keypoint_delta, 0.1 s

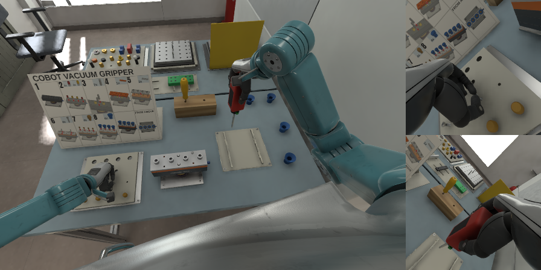R 103 376 400, 0 100 0, -26 0 97, 35, tips 15 20 124, 24 71 126, 7 71 125. L -329 647 232, 0 100 0, 12 0 -99, 0, tips 17 -35 107, 19 -55 108, 7 -44 74. Base. Head -17 56. Camera 673, 0 83 56, 100 0 0

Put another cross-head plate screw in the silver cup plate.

R500499500496500514504500486t504540484i497479493m499479492 L500492500501500496499500504t500499498i500501499m500500499 E501500
